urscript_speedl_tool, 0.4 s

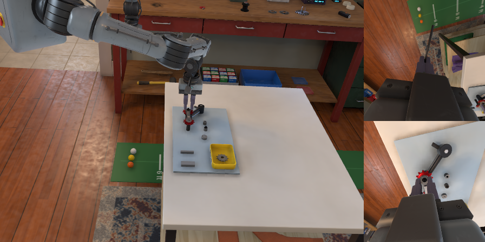R 92 899 1347, 0 100 0, 100 0 3, 17. L -198 855 1793, 0 100 0, 91 0 -41, 3. Base. Camera 984, 4 59 81, 100 -7 0

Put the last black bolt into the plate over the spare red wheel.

speedl(in_tool([-0.093, 0.101, -0.021, 0.00, 0.00, 0.00]), a=5) # right
rq_move(208) # right
speedl(in_tool([0.000, 0.000, 0.000, 0.00, 0.00, 0.00]), a=5) # left
rq_move(255) # left
set_base([0.000, 0.000, 0.000])
